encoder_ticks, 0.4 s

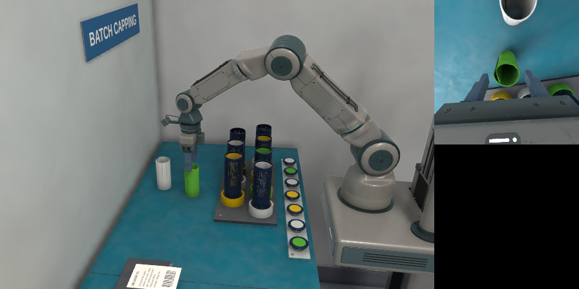R joints -6 41 -22 88 18 55 -19, 622 -92 125, -1 0 -100, -6 -100 0, 67. Torso joints 488. Base. Camera 369 1061 756, 13 -89 -43, -99 -14 0
1985,2514,1794,3049,2250,2673,1836,67,488,0,0,2048

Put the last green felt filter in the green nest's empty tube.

1987,2522,1797,3052,2253,2662,1834,67,488,0,0,2048
